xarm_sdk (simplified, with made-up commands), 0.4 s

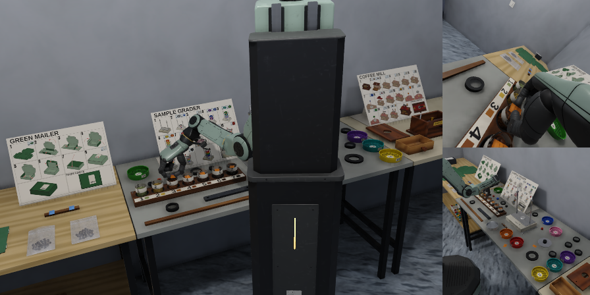R 403 495 71, -7 13 -99, -49 86 15, 4, tips 22 37 129, 24 69 131, 8 53 86, -14 49 77. Base. Camera -1177 72 957, 90 11 -42, 9 -99 -6
arm.set_servo_cartesian([402.8, 494.8, 71.5, 171.6, 0.1, -150.6])
arm.set_gripper_position(32)
arm.move_thumb(22.3, 37.4, 129.0)
arm.move_index(24.2, 69.3, 131.0)
arm.move_middle(8.3, 52.5, 86.3)
arm.move_ring(-13.6, 49.1, 76.9)
base.move(0.0, 0.0, 0.0)

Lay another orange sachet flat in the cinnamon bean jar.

arm.set_servo_cartesian([404.4, 496.1, 71.3, 171.5, 0.1, -150.6])
arm.set_gripper_position(22)
arm.move_thumb(23.1, 37.7, 128.3)
arm.move_index(24.1, 68.7, 129.9)
arm.move_middle(8.3, 52.7, 85.8)
arm.move_ring(-13.6, 49.1, 76.3)
